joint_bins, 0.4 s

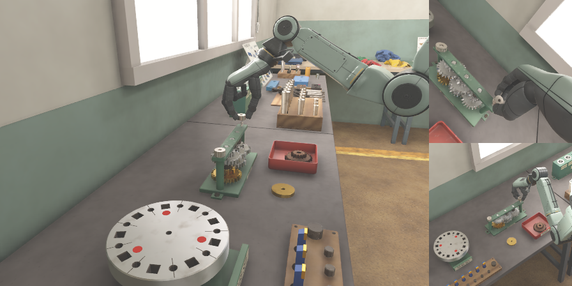R joints 18 17 102 20 -87 -30, 639 -92 141, 0 0 -100, 96 28 0, 18, tips 19 37 148, 31 74 150, 8 74 150, -13 52 67. Torso joints 743. Base. Camera 417 767 395, 32 -87 -37, -94 -34 -1

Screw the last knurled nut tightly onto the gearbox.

128 127 127 128 130 127 8 128 128 128 128 128 128 128 128 128 128 128 128 128 128 128 128
